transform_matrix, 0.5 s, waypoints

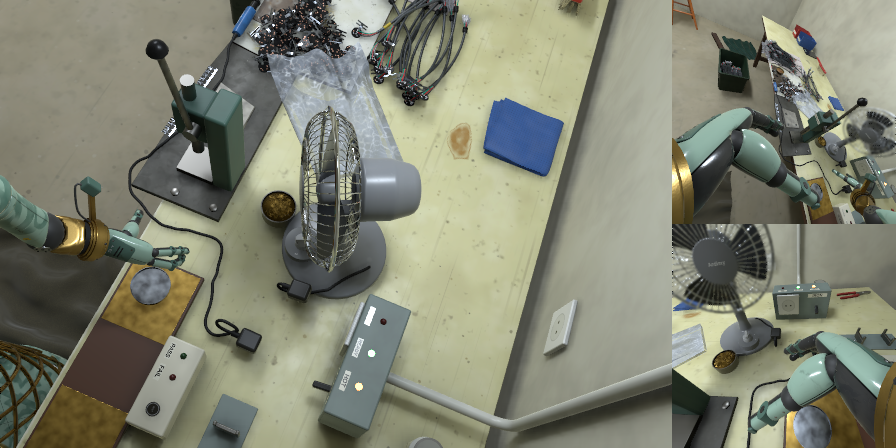R 374 -337 179, 72 -7 -69, -28 -94 -19, 81, tips 13 -10 103, 18 89 104, 3 90 105. L 408 54 419, -20 -91 -35, -90 3 43, 81, tips 13 10 103, 18 -89 104, 3 -89 105. Camera 48 -668 1189, 42 6 -91, 37 -92 11
right matrix: 0.637 -0.278 0.719 0.374 -0.332 -0.941 -0.069 -0.337 0.696 -0.195 -0.691 0.179; gripper: 0.081; thumb: 0.013 -0.010 0.103; index: 0.018 0.089 0.104; middle: 0.003 0.090 0.105
left matrix: 0.386 -0.901 -0.197 0.408 -0.405 0.027 -0.914 0.054 0.829 0.433 -0.355 0.419; gripper: 0.081; thumb: 0.013 0.010 0.103; index: 0.018 -0.089 0.104; middle: 0.003 -0.089 0.105

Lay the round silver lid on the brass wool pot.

right matrix: 0.738 -0.491 0.464 0.322 -0.414 -0.871 -0.264 -0.317 0.534 0.003 -0.846 0.180
left matrix: 0.385 -0.902 -0.197 0.408 -0.406 0.026 -0.914 0.054 0.829 0.432 -0.356 0.419
